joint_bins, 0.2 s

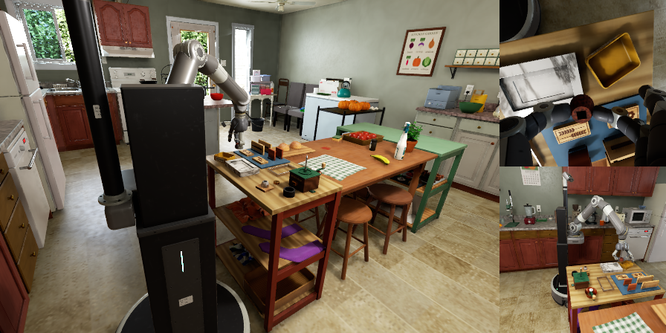R joints 33 36 -22 92 9 59 -74, 487 -456 919, 15 -2 -99, 98 -13 15, 29, tips 0 -28 159, 30 95 176, 0 24 161, -30 95 176. Torso joints 709. Base. Camera -796 77 1362, 83 -40 -38, -42 -91 3

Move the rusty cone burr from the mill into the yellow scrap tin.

117 137 131 120 132 122 144 25 128 128 128 128 128 128 128 128 128 128 128 128 128 128 128 128
